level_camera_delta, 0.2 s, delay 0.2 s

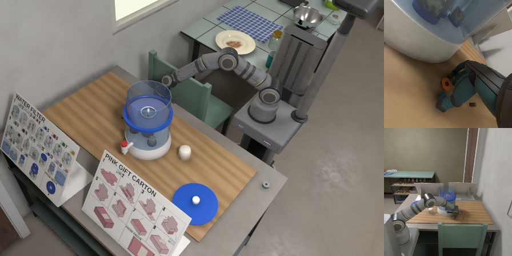R -67 1310 1207, 0 100 0, -85 0 -52, 26, tips 13 12 91, 13 64 91, 5 37 62. Base. Camera 1317, 9 75 66, 99 -11 0

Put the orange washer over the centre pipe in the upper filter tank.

R501502500500500500494t500504500i500496500m500500497 B500500500
